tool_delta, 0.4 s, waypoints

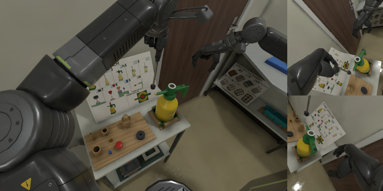R 294 404 526, 0 100 0, -86 0 51, 55, tips 15 12 125, 24 82 126, 6 82 125, -10 40 66, -21 39 60. L 59 274 408, 0 100 0, -18 0 -98, 0, tips 15 -38 125, 16 -56 126, 6 -45 65, -10 -41 58, -22 -41 52. Base. Camera 703, 3 76 64, 100 -3 0

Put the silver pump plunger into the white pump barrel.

R500500500500500500499t500500500i500500500m500500500r500499500l499500500 L579451511502499500501t501491497i502509498m500500500r500501501l500500500 B500500500
